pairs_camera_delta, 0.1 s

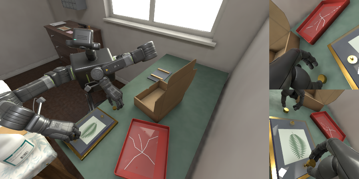R -292 218 569, 1 73 68, 99 -10 8, 17, tips 15 30 124, 23 61 126, 6 62 125, -10 43 56, -22 41 51. L -119 100 753, 1 73 68, -84 -36 40, 38, tips 15 -20 124, 24 -73 125, 6 -73 125, -10 -40 66, -21 -39 60. Base. Camera 605, -1 -73 -68

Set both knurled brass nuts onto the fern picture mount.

R: position x=+0 y=+0 z=+0 grip=-15 thumb thumb_x=+1 thumb_y=+14 thumb_z=-4 index index_x=-1 index_y=-7 index_z=-2 middle middle_x=+0 middle_y=-8 middle_z=-3 ring ring_x=+0 ring_y=+0 ring_z=+0 little little_x=+0 little_y=+0 little_z=+0 | L: position x=-3 y=-2 z=+2 grip=+1 thumb thumb_x=+0 thumb_y=+0 thumb_z=+0 index index_x=+0 index_y=+0 index_z=+0 middle middle_x=+0 middle_y=+0 middle_z=+0 ring ring_x=+0 ring_y=+0 ring_z=+0 little little_x=+0 little_y=+0 little_z=+0
